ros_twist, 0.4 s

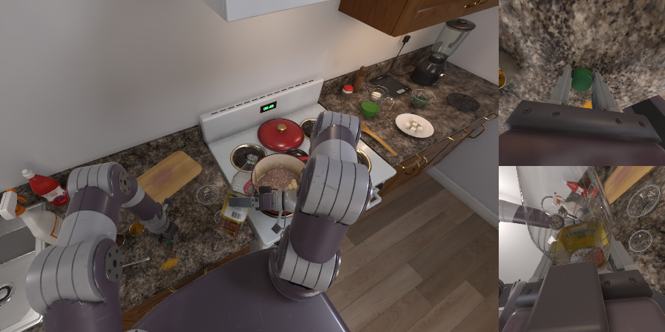R 338 -168 1147, 57 79 -22, 38 -49 -78, 77. L 419 95 940, 0 0 -100, -72 -69 0, 35. Camera 9 -37 1803, 53 -28 -80, -47 -88 0

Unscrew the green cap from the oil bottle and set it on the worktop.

right_twist: {linear: {x: -0.054, y: -0.134, z: 0.014}, angular: {x: 0.59, y: 0.40, z: -0.26}}
right_gripper: {position: 0.073}
left_twist: {linear: {x: 0.001, y: -0.004, z: -0.031}, angular: {x: 0.00, y: 0.00, z: 0.00}}
left_gripper: {position: 0.025}
